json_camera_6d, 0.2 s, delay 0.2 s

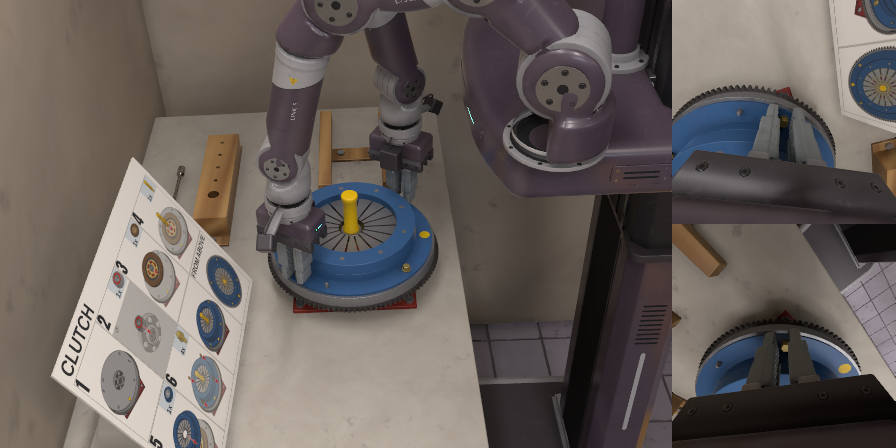R 113 -53 1495, 7 76 65, 86 28 -42, 16. L -62 72 1363, 5 76 65, -87 -29 41, 16. Base. Camera 1023, -6 -76 -65
{"right": {"position": [0.113, -0.053, 1.495], "rotation": [0.504, -0.585, 0.635, 0.861, 0.284, -0.421], "gripper": 0.016}, "left": {"position": [-0.062, 0.072, 1.363], "rotation": [-0.496, 0.584, -0.642, -0.867, -0.290, 0.407], "gripper": 0.016}, "base": [0.000, 0.000, 0.000]}

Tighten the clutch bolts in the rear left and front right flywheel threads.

{"right": {"position": [0.111, -0.054, 1.495], "rotation": [0.290, -0.636, 0.715, 0.955, 0.139, -0.264], "gripper": 0.000}, "left": {"position": [-0.059, 0.073, 1.362], "rotation": [-0.290, 0.635, -0.717, -0.956, -0.150, 0.253], "gripper": 0.000}, "base": [0.000, 0.000, 0.000]}
